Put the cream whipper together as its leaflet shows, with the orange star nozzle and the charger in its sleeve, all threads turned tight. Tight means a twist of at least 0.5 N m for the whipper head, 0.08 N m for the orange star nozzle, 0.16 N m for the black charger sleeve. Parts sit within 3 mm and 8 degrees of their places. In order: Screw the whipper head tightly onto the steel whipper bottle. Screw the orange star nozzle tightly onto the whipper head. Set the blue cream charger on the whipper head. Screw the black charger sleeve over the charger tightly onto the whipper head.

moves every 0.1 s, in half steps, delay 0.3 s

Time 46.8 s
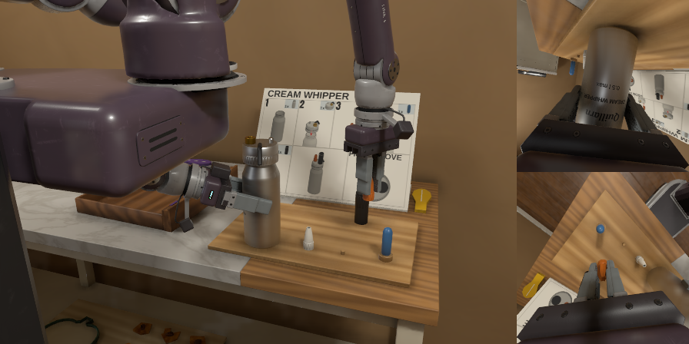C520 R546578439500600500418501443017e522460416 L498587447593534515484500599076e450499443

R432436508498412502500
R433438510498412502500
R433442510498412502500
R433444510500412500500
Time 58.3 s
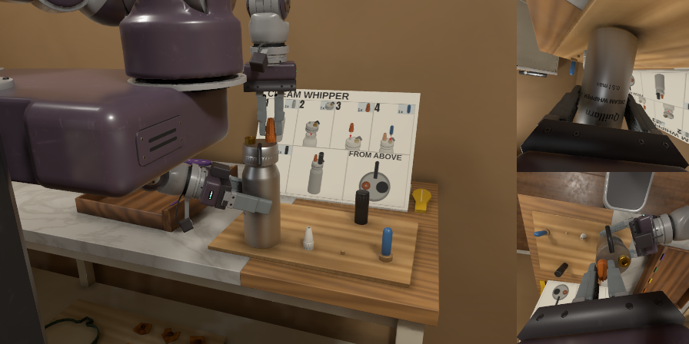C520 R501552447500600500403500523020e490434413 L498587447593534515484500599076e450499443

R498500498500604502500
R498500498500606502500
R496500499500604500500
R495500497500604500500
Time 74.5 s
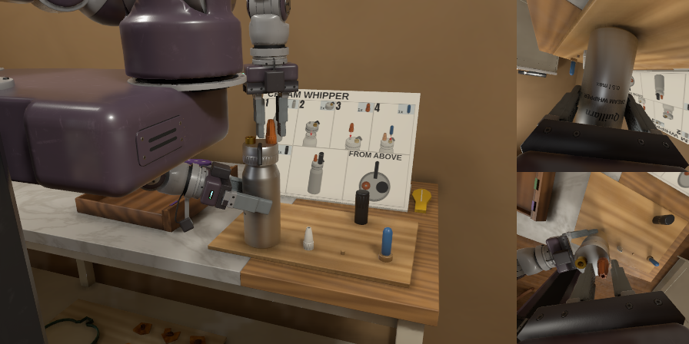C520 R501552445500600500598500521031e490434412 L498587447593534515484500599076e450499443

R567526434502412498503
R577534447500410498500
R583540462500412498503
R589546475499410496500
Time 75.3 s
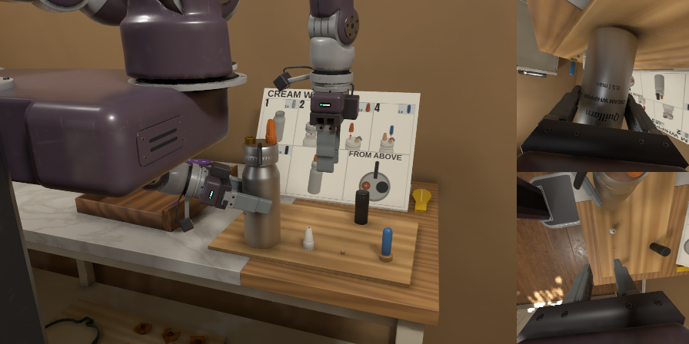C520 R530565423499600501515499599043e515444405 L498587447593534515484500599076e450499443

R568566507499414496503
R553566505500422498500
R535554501500440498500
R518538499501464496500
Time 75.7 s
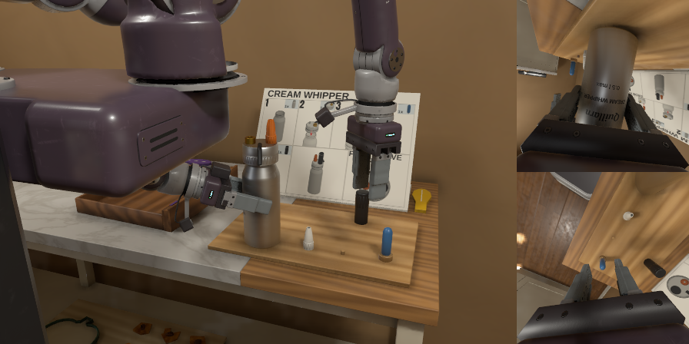C520 R546576424499600501460499591043e524455407 L498587447593534515484500599076e450499443

R506522499502482498500
R500510500500492498500
R500502500
hold
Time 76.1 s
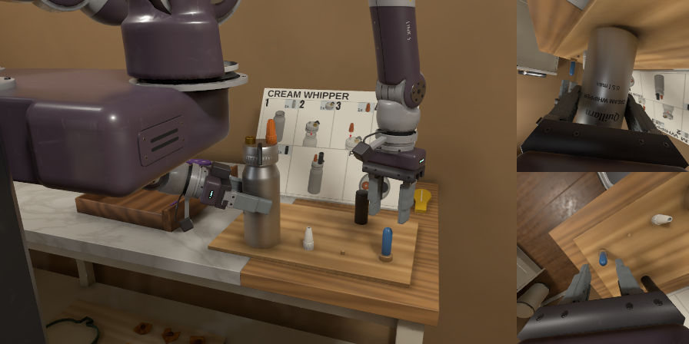C520 R554588425499600500424499565046e531467408 L498587447593534515484500599076e450499443

R498500498500500500500
hold
hold
hold
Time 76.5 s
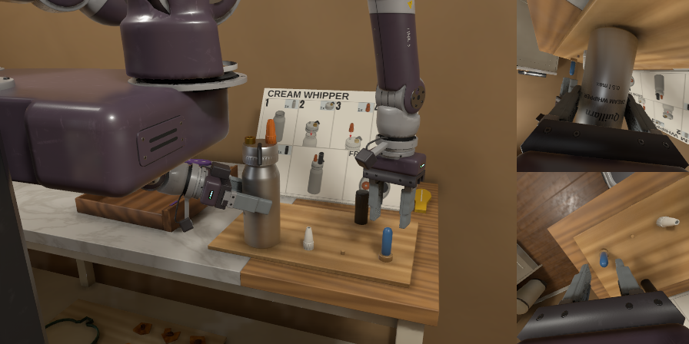C520 R555590425500600500422500562046e531469408 L498587447593534515484500599076e450499443

R498502500
R496510503
R496522503
R498532502
R498536500
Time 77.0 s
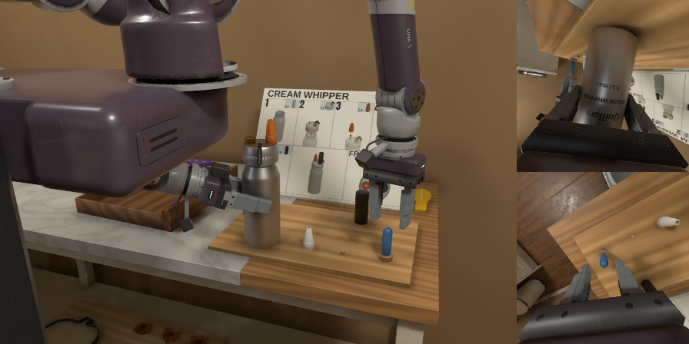C520 R555591425500600500422500562046e531469408 L498587447593534515484500599076e450499443

R498534498
R498526498
R498516498
hold
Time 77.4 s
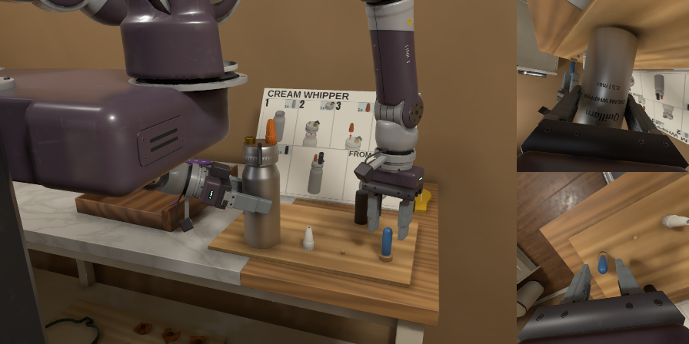C520 R555597425500600500422500562046e532475409 L498587447593534515484500599076e450499443

hold
hold
R498498500500500500460
R498498500500500500460
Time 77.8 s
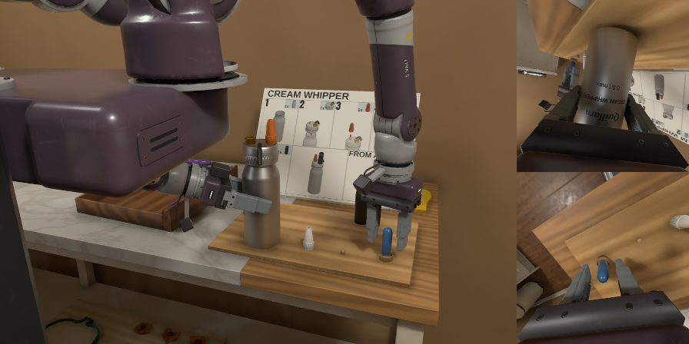C520 R554602425500600500422500562046e533479410 L498587447593534515484500599076e450499443

R498498498500500500472
hold
hold
hold
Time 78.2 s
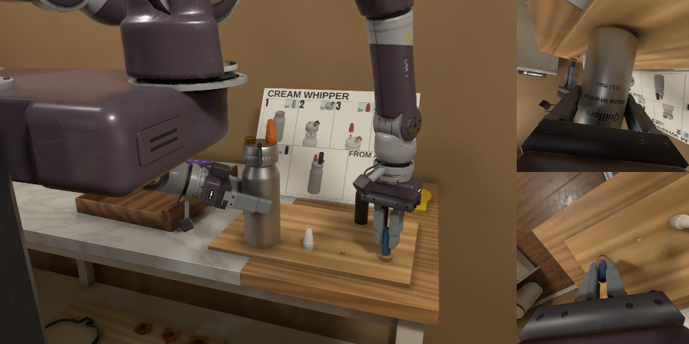C520 R554602425500600500422500562017e533479410 L498587447593534515484500599076e450499443

R498490500
R498480500
R498462500
R494446499500496500500
R480434505500478500500
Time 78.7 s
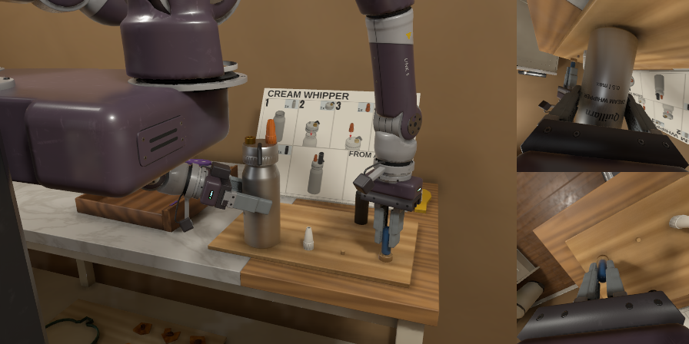C520 R554600425500600500422500562017e533478410 L498587447593534515484500599076e450499443

R461428510500460500500
R443424508500448500500
R428422504500444500500
R419424499498444500500
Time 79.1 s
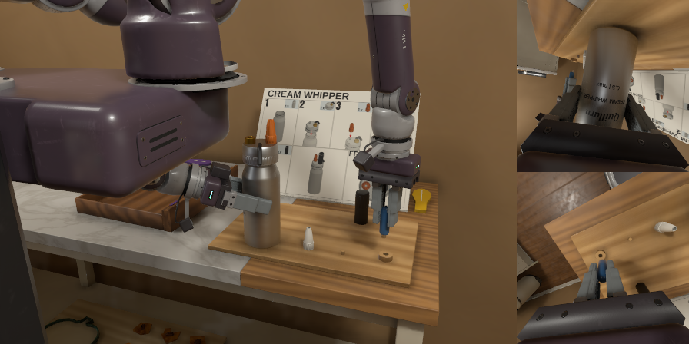C520 R552589426500600500416500554017e530469409 L498587447593534515484500599076e450499443

R415426496498446502500
R412430492498448502500
R410432493498450502500
R410434493498450502500
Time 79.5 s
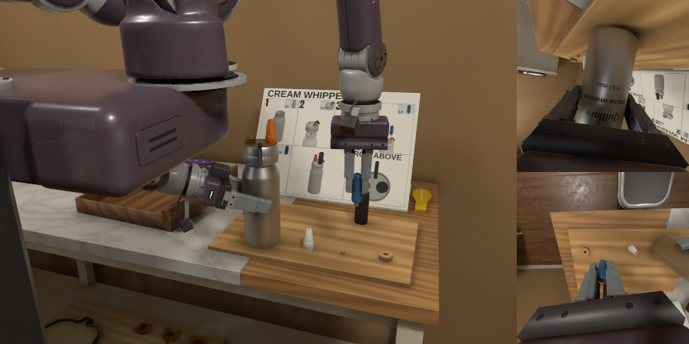C520 R537573427501600501401501517017e519452409 L498587447593534515484500599076e450499443

R408436495498448502500
R407436497498448502500
R407436501498446502500
R411438511501440504500
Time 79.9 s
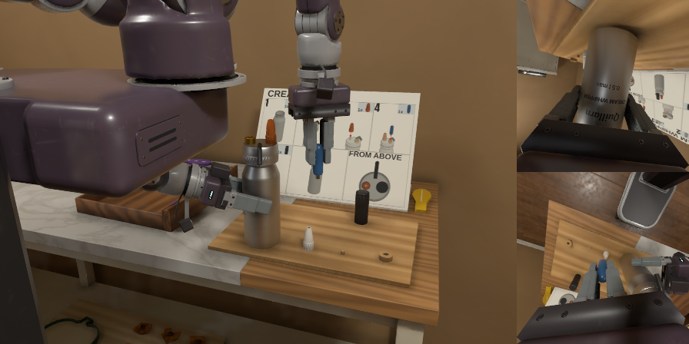C520 R519559426501600500402501480017e505438406 L498587447593534515484500599076e450499443

R417442526501436504500
R434452548498434502500
R453464565498434502500
R476484574500446502500
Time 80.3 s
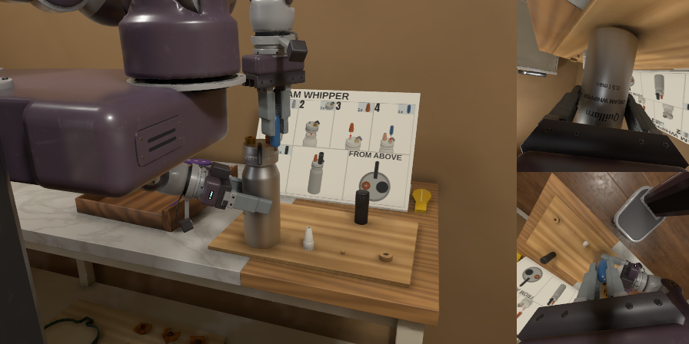C520 R500545427501600501419501442017e489426399 L498587447593534515484500599076e450499443

R492500572502460502500
R493506549502476500500
R490506528502490500500
R492504511
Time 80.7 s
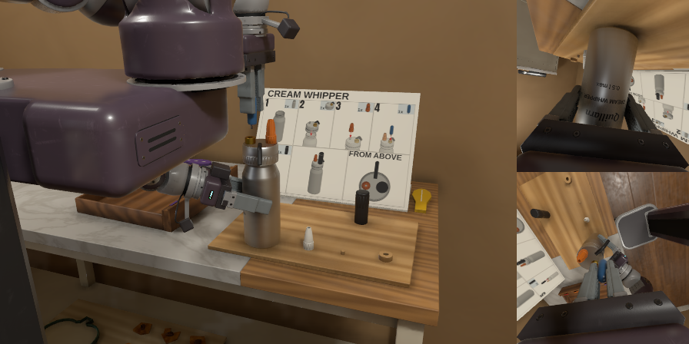C520 R492540441500600500450500414017e483425401 L498587447593534515484500599076e450499443

R494500503
R496498501
hold
R498500500500498500500
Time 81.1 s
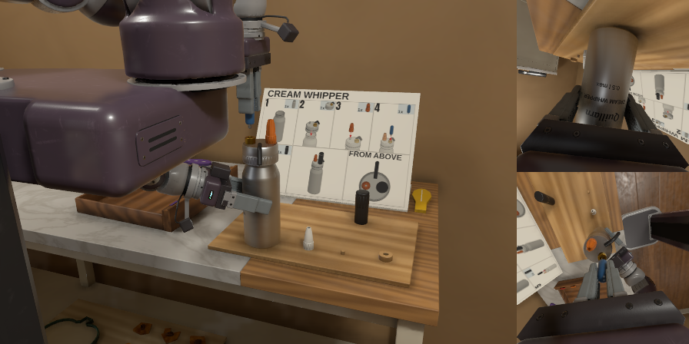C520 R491541446500600500456500410017e483427406 L498587447593534515484500599076e450499443

hold
R498498498
hold
hold
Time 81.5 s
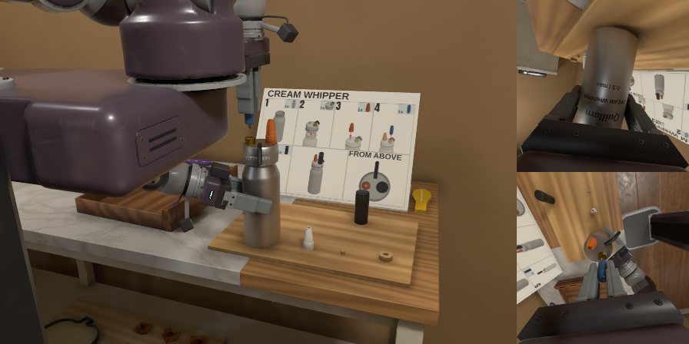C520 R491541447500600500457500410017e483427406 L498587447593534515484500599076e450499443

hold
R498502498
R498508498
R498512498
R500516500
R500516500
R498516498
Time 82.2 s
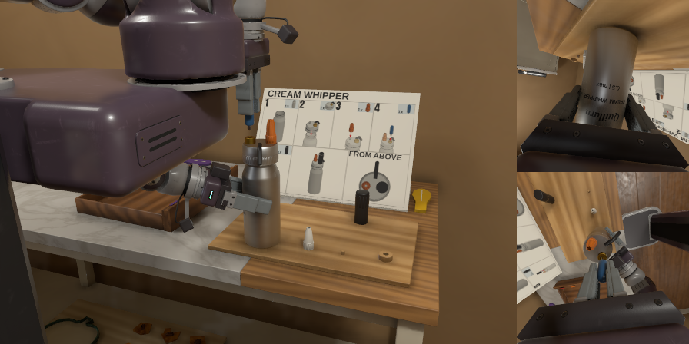C520 R491542447500600500457500410017e483428407 L498587447593534515484500599076e450499443

R497514496
R498510498
R498506498
R498504498
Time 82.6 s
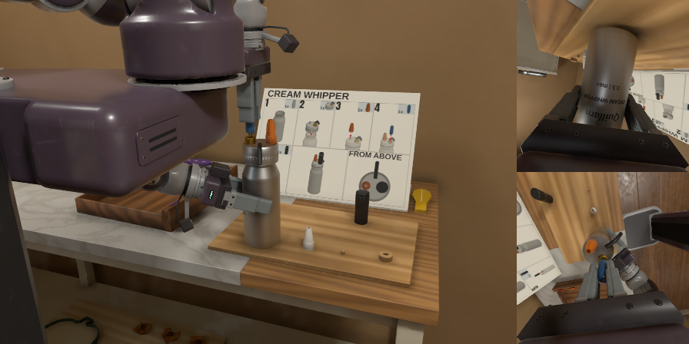C520 R491546447500600500457500410017e483430409 L498587447593534515484500599076e450499443

hold
hold
hold
hold
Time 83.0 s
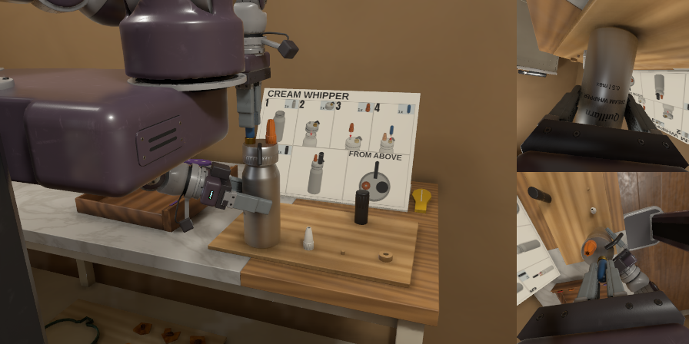C520 R491548447500600500457500410017e483431411 L498587447593534515484500599076e450499443

R498500498
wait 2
R500500498500500500515
hold
R498500498
hold
R498490498
R498478498
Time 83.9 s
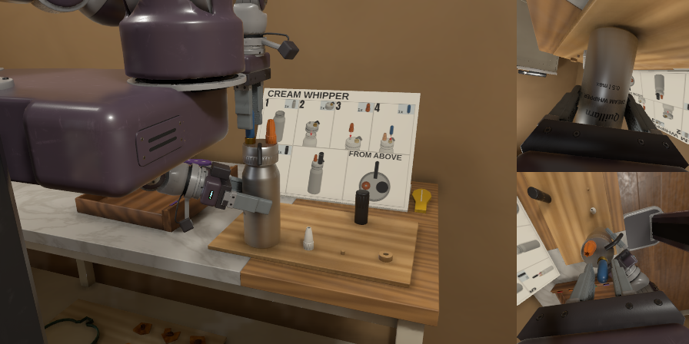C520 R491548447500600500457500410032e484431411 L498587447593534515484500599076e450499443

R500456498
R504432497
R514418500
R528420500
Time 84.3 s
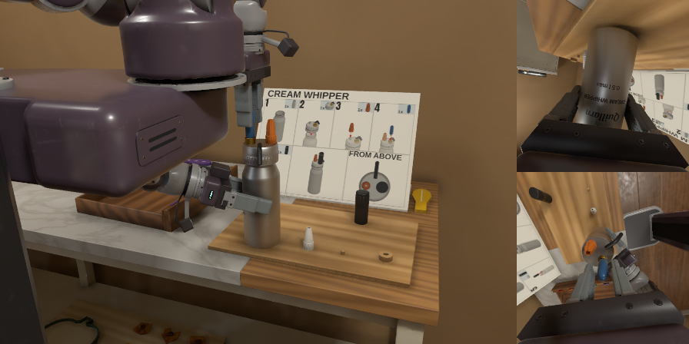C520 R491546447500600501457500410032e483430409 L498587447593534515484500599076e450499443

R547452503500500500503
R565500505500498500500
R576544507498498500503
R576570509500498498500
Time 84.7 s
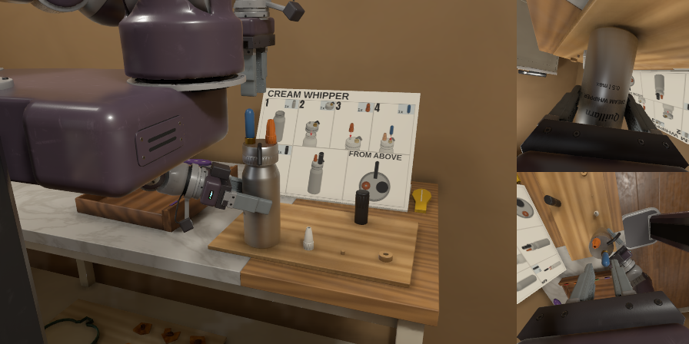C520 R494531447500600501457501410032e483423400 L498587447593534515484500599076e450499443

R574582510500498498504
R572584512
R573586514500500498504
R573586516
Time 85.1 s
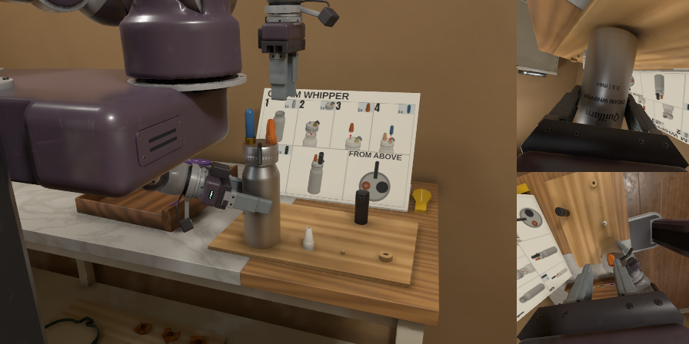C520 R512540449499600500458500409042e495431409 L498587447593534515484500599076e450499443

R574584522501498496504
R574582526
R575580530502498498504
R573580532
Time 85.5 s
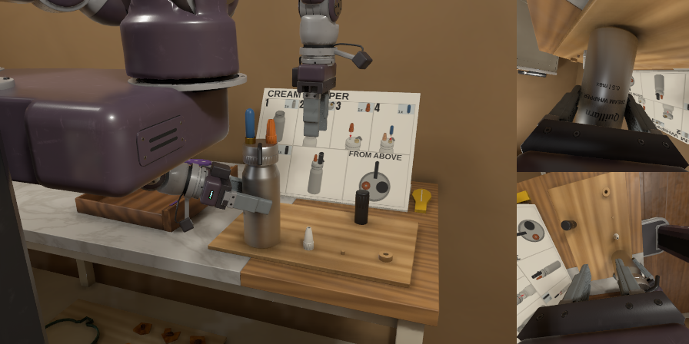C520 R527558453498600499459499409050e507447419 L498587447593534515484500599076e450499443

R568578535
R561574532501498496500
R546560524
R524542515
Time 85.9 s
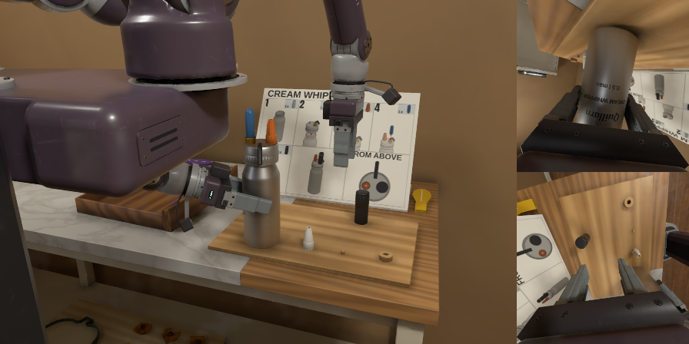C520 R541573459499600499460498408054e516462424 L498587447593534515484500599076e450499443

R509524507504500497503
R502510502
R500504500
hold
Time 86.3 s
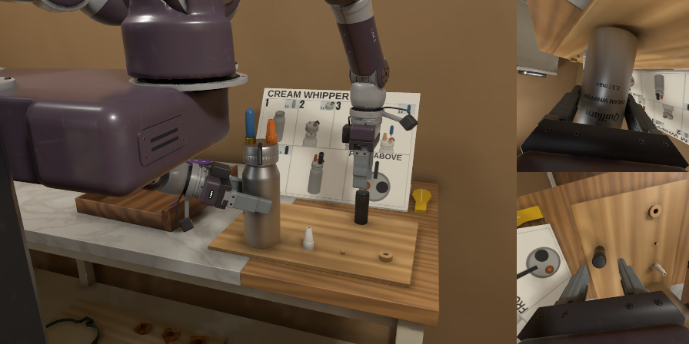C520 R552587464500600499461499408054e521480427 L498587447593534515484500599076e450499443

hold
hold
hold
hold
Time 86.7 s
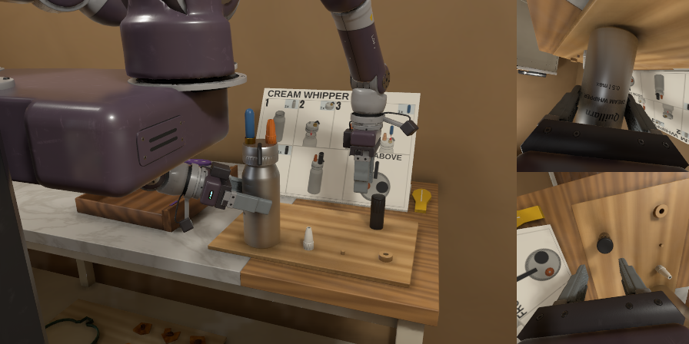C520 R552588465500600500461500408057e522480427 L498587447593534515484500599076e450499443

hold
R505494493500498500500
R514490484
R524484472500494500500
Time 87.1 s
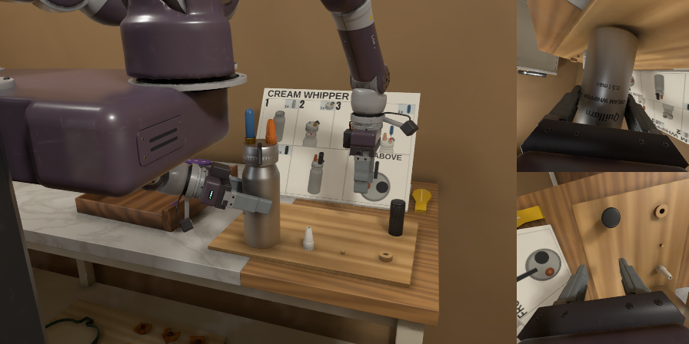C520 R552588465500600500461500408057e522480427 L498587447593534515484500599076e450499443

R531484463500490500500
R535492461500486500500
R536498467500484498500
R525504476500486498500
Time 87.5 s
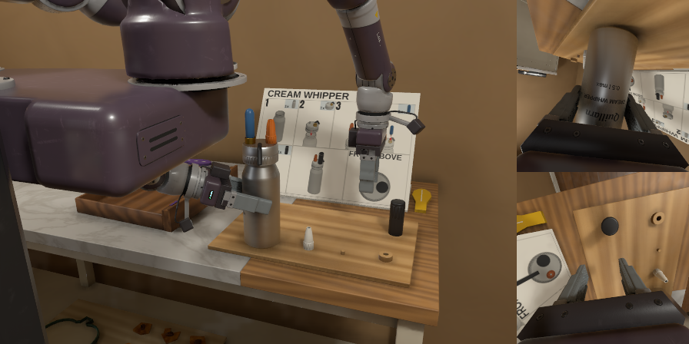C520 R555587462500600500463500407057e524479425 L498587447593534515484500599076e450499443

R512506486
R505504493
hold
hold
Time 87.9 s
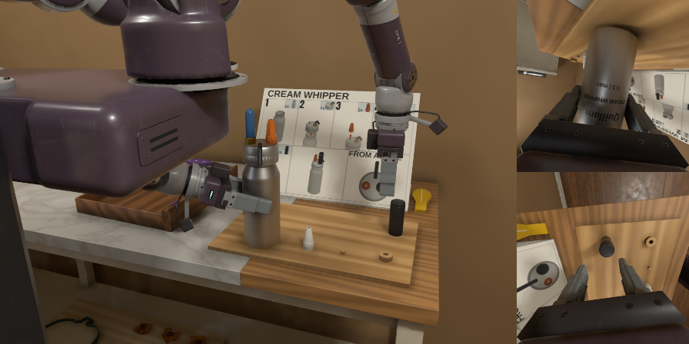C520 R563586455500600500473500404057e528478421 L498587447593534515484500599076e450499443

R498498498500498500500
hold
R498498498500500500500
hold
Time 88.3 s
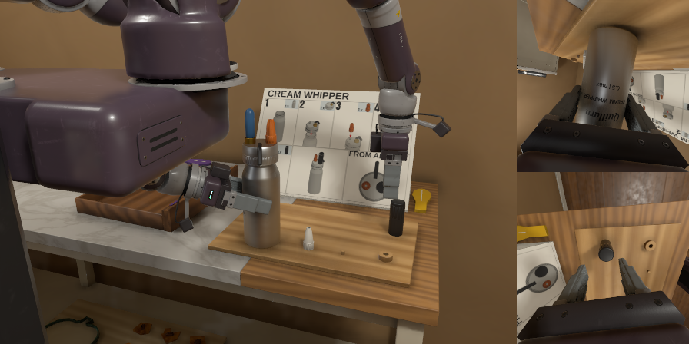C520 R564587454500600500474500403057e529479420 L498587447593534515484500599076e450499443

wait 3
R496496501
hold
R498496498
hold
hold
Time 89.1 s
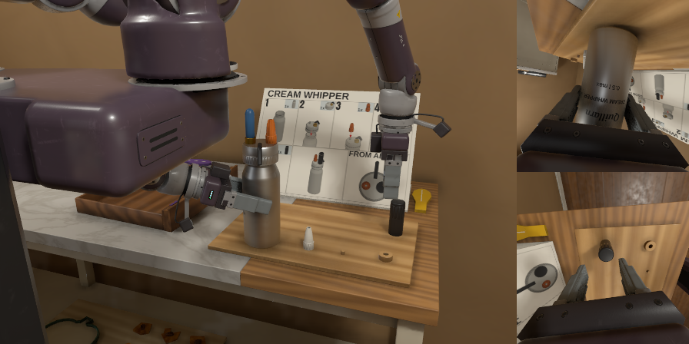C520 R563587454500600500474500403057e528479420 L498587447593534515484500599076e450499443

R503500493
R508504489
R514514482
R515524480
R510534486
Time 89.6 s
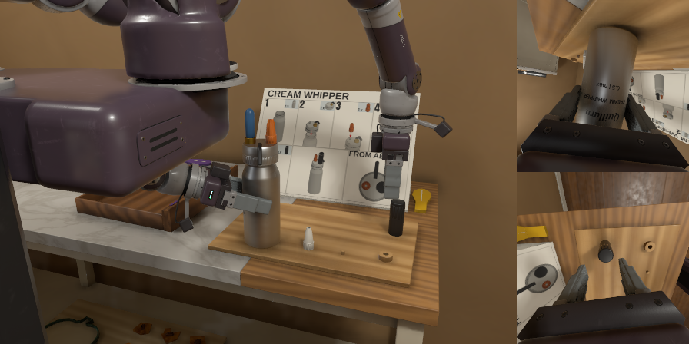C520 R564587454500600500474500403057e529479420 L498587447593534515484500599076e450499443

R501540494
R498532498
R498520498
hold
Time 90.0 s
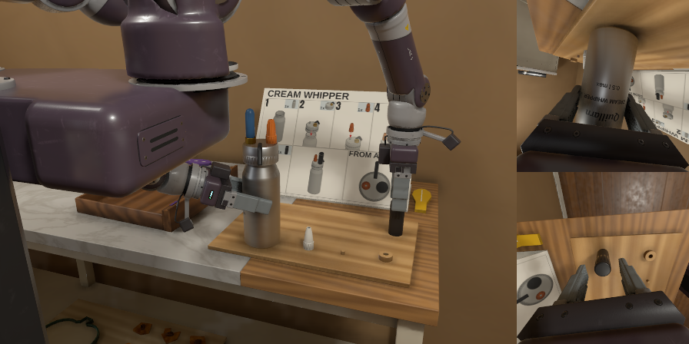C520 R567594451500600500474500403057e531484419 L498587447593534515484500599076e450499443

hold
hold
R498498498500500500460
R498498500500500500460
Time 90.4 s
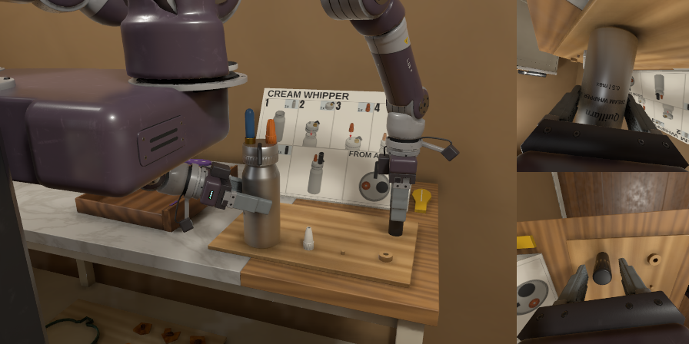C520 R567598451500600500474500403057e531489419 L498587447593534515484500599076e450499443

R498498500500500500460
R496498499500500500490
R498498498500500500490
R498498498500500500490
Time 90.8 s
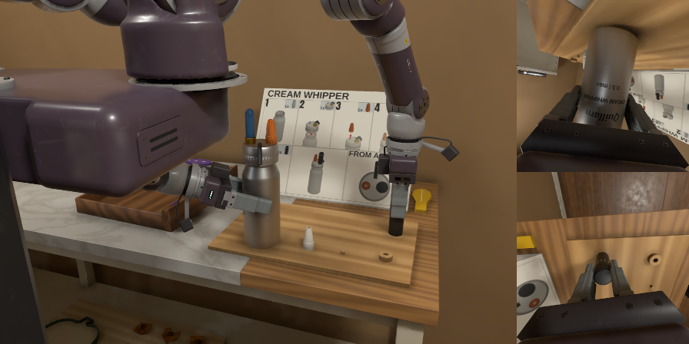C520 R567598451500600500474500403029e531490419 L498587447593534515484500599076e450499443

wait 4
R498488498
R496476499
R488452500500496498500
R474434500500492500500
R453418499500484500500
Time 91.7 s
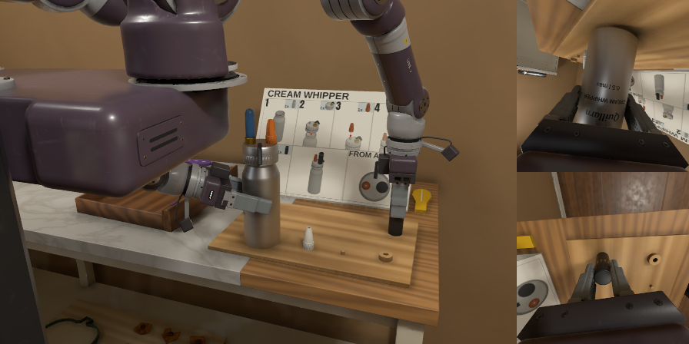C520 R567597451500600500474500403029e531489419 L498587447593534515484500599076e450499443

R435412497498476502500
R425408497498470502500
R421408497498468502500
R421408497498466502500
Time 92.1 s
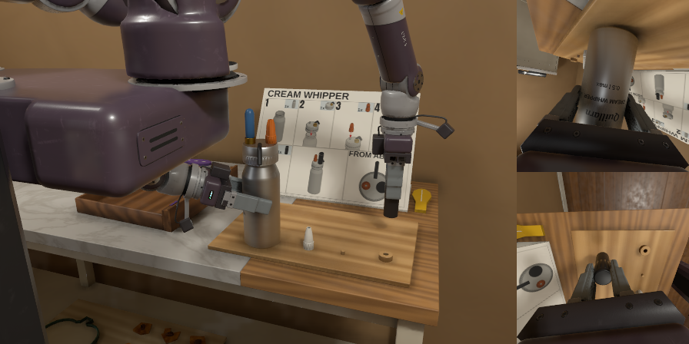C520 R560583451501600501483501401029e526469419 L498587447593534515484500599076e450499443

R423408495498464502500
R421410495498462502500
R421410495498460502500
R421410495498460502500
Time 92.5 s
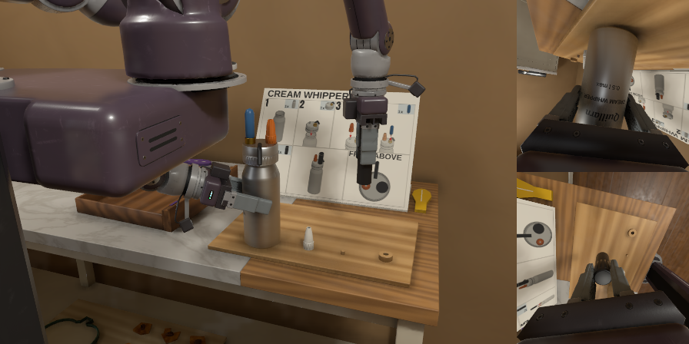C520 R547566450501600501503501400029e517454417 L498587447593534515484500599076e450499443

R418412493498458502500
R414416492498458502500
R410420493498458502500
R404428493498456502500
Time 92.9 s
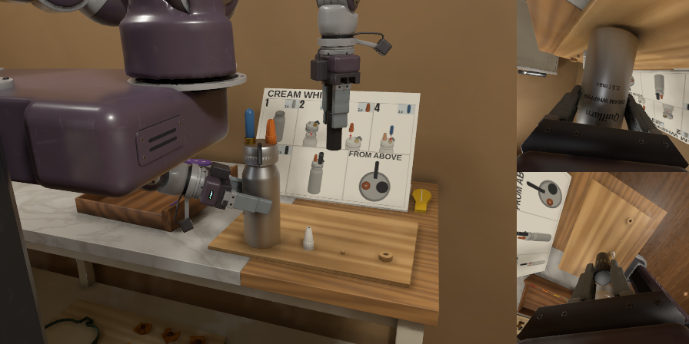C520 R530547449501600501531500405029e504437411 L498587447593534515484500599076e450499443

R400438494498458502500
R402454494498464502500
R408470495498470502500
R433488495500482502500
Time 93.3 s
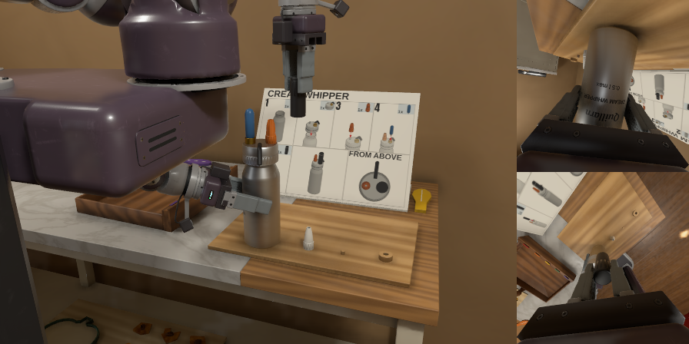C520 R512531448501600500559500419029e491425402 L498587447593534515484500599076e450499443

R459498496500492502500
R477502497
R488500498
hold
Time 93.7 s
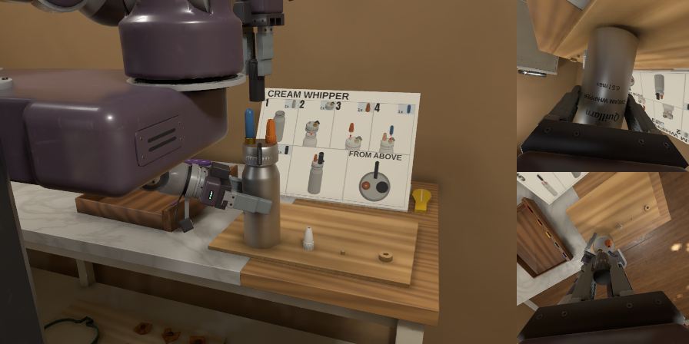C520 R494524447501600500575499433029e482420396 L498587447593534515484500599076e450499443

R496498499
hold
hold
hold
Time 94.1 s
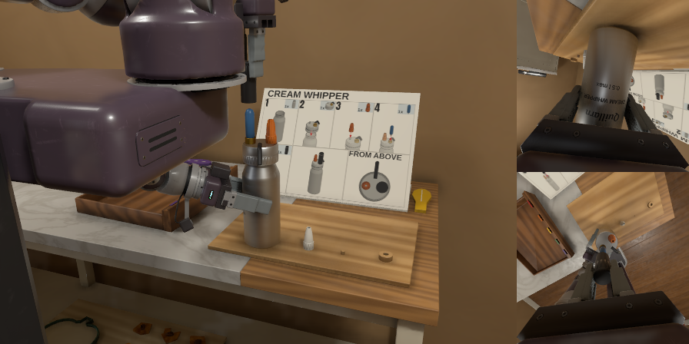C520 R491525447500600500575500434029e481420396 L498587447593534515484500599076e450499443

R498504498
R498508498
R498514498
R499520496
R499522496
R498522498
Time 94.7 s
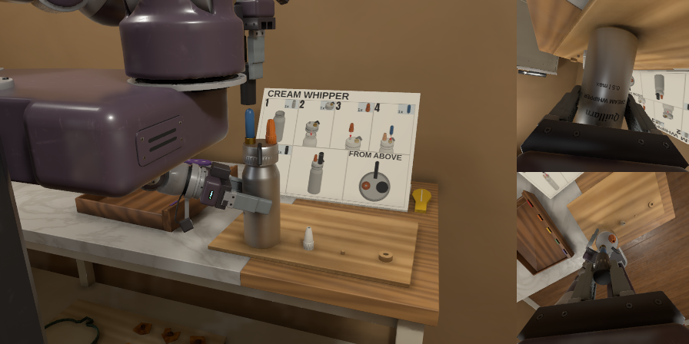C520 R491526447500600500575500434029e481421397 L498587447593534515484500599076e450499443

R498524498
R498528498
R498532498
R498534498
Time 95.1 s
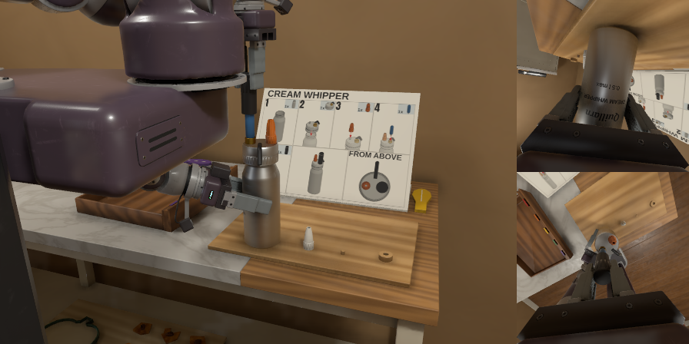C520 R491531447500600500575500434029e482423401 L498587447593534515484500599076e450499443

R498532498
R497526496
R498520498
R498516498
